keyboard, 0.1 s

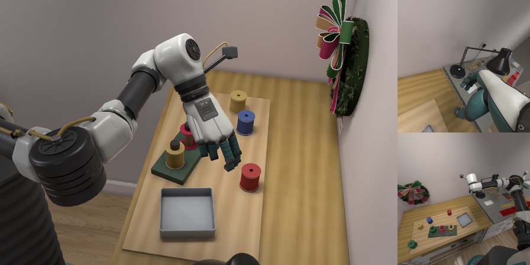R 74 679 681, 19 98 3, 44 -6 -90, 49, tips 15 14 125, 24 79 125, 6 79 126, -10 40 66, -21 39 59. Base. Camera 1945, 2 67 74, 100 -3 0

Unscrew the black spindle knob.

> d3 f4 w1 i1 q1 x1
